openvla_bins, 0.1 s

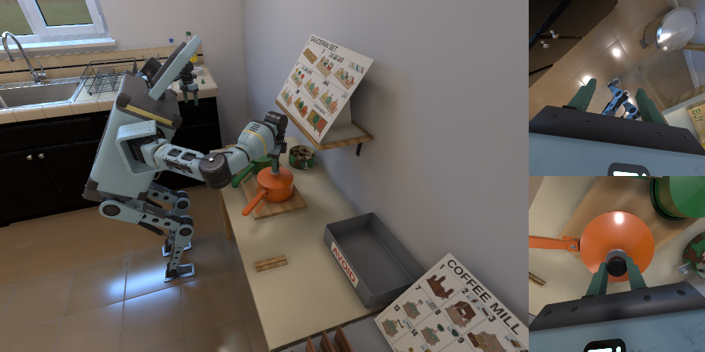R 47 -44 1162, 1 79 61, 22 -60 77, 32. L -453 -460 1680, 0 79 62, 86 31 -40, 70. Base. Camera 1602, -1 -79 -62

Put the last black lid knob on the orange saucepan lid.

128 128 128 128 162 155 1 128 128 128 128 128 128 163 128 128 128
